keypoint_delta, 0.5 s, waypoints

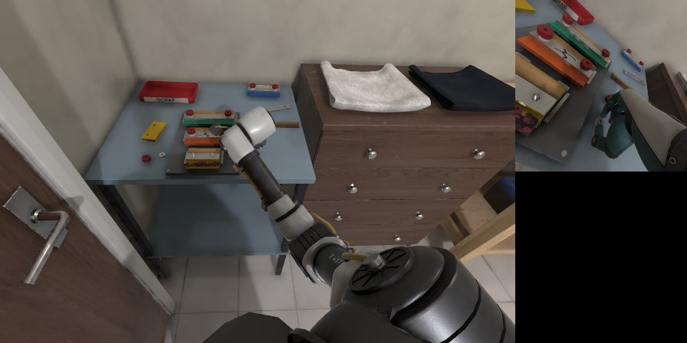R -6 544 575, 0 100 0, -4 0 100, 6, tips 18 31 107, 18 60 108, 7 44 68, -10 41 60, -21 40 54. Base. Head -39 44. Camera 556, 3 73 68, 100 -4 0

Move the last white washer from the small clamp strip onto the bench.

R500514500501500495501500507t499495501i499505500m500500500r500500500l500500500 B500500500 E501500
